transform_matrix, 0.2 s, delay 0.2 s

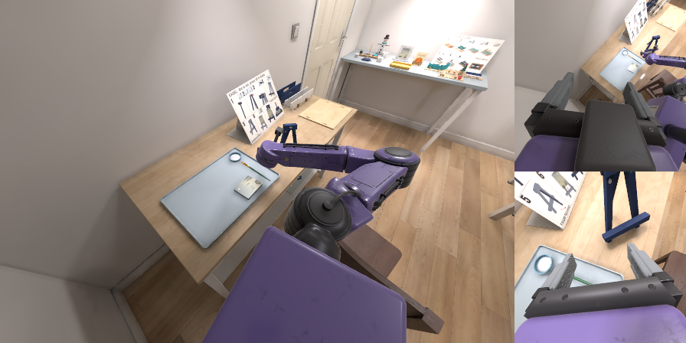R 318 -603 127, 25 -72 -65, -95 -31 -2, 94. L 399 41 789, 44 -61 -65, -89 -39 -23, 94. Base. Head -60 48. Camera 89 -68 650, 33 -57 -75, -86 -50 0
right matrix: 0.192 -0.949 0.250 0.318 -0.619 -0.315 -0.720 -0.603 0.762 -0.017 -0.648 0.127; gripper: 0.094
left matrix: 0.113 -0.889 0.443 0.399 -0.685 -0.393 -0.613 0.041 0.719 -0.234 -0.654 0.789; gripper: 0.094
base: 0.000 0.000 0.000
head: -1.044 0.843

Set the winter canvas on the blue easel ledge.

right matrix: 0.021 -1.000 0.017 0.348 -0.885 -0.027 -0.465 -0.491 0.465 -0.005 -0.885 0.082
left matrix: 0.114 -0.890 0.442 0.399 -0.685 -0.393 -0.613 0.041 0.719 -0.233 -0.654 0.789
